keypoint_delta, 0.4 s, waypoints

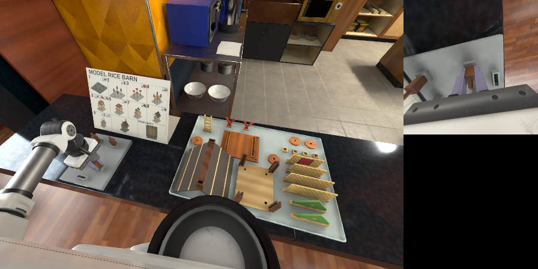R -439 598 304, -1 100 0, -22 0 -98, 17. Base. Head 8 52. Camera 650, 0 79 62, 100 0 0

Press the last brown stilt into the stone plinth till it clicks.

R499519500498499484505499517 B500500500
